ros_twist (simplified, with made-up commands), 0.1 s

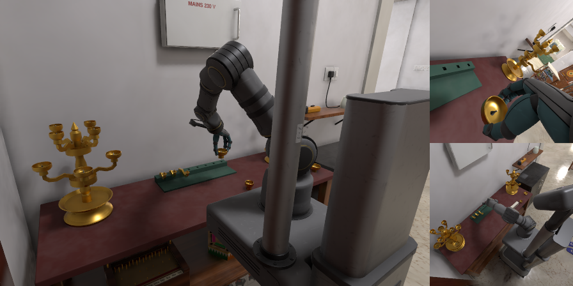R 447 -46 169, 1 -2 -100, 27 -96 2, 44, tips 13 10 104, 20 67 105, 5 67 105. Base. Camera -348 488 523, 80 -51 -32, -53 -85 1

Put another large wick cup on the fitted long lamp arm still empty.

twist: {linear: {x: -0.018, y: -0.248, z: 0.052}, angular: {x: -0.01, y: -0.05, z: 0.21}}
gripper: {position: 0.029}
thumb: {thumb_x: 0.000, thumb_y: 0.000, thumb_z: 0.000}
index: {index_x: 0.000, index_y: 0.000, index_z: 0.000}
middle: {middle_x: 0.000, middle_y: 0.000, middle_z: 0.000}
cmd_vel: {linear: {x: 0.000, y: 0.000}, angular: {z: 0.00}}
